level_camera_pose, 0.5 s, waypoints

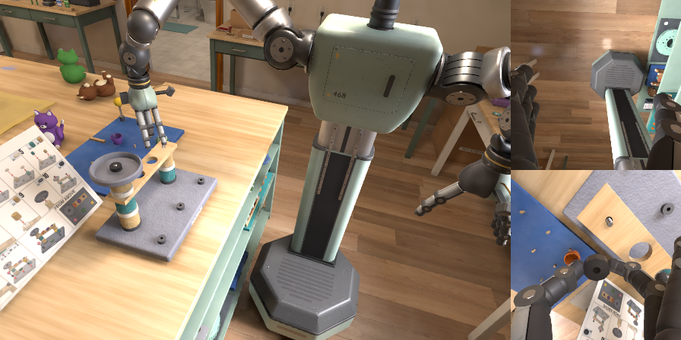R -301 540 838, -1 100 -1, 52 0 -85, 23, tips 0 -20 145, 23 87 141, 0 20 146, -23 78 145. L 454 461 439, 0 100 0, -94 0 33, 126, tips 0 76 145, 23 -74 147, 0 -74 147, -23 -74 147. Base. Camera 1611, 4 63 78, 100 -7 0
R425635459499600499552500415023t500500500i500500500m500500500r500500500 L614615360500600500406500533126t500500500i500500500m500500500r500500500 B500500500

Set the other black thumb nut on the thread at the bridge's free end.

R427638457500600499555500417008t500511496m500484494 L613615360
